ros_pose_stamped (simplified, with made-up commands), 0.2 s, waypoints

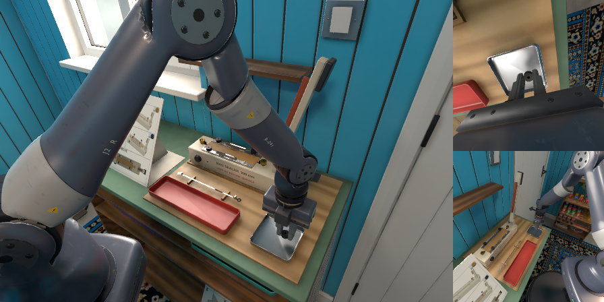R 235 -423 49, 0 0 -100, -54 -84 0, 19. Base. Camera -168 -311 600, 81 4 -59, 1 -100 -6
pose: {position: {x: 0.2347, y: -0.4229, z: 0.0489}, orientation: {x: -0.960, y: 0.279, z: 0.001, w: 0.000}}
gripper: {position: 0.0187}
base: {forward: 0.0000, left: 0.0000, turn_left: 0.000}

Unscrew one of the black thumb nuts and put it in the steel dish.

pose: {position: {x: 0.2339, y: -0.4231, z: 0.0484}, orientation: {x: -0.960, y: 0.281, z: 0.000, w: -0.001}}
gripper: {position: 0.0155}
